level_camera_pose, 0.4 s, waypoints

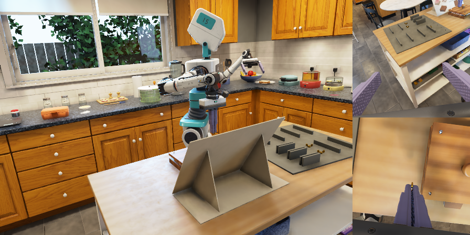R 163 406 1145, 0 100 0, -89 1 -46, 2. L 621 221 1963, 2 50 -86, -100 3 -1, 128. Base. Camera 535, -2 28 96, 100 6 0
R541602536500600500411501454002 L655555741502550414400503499128 B500500500

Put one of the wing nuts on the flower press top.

R541602536500600500411500454000 L655555741503550414400503499128 B479501461
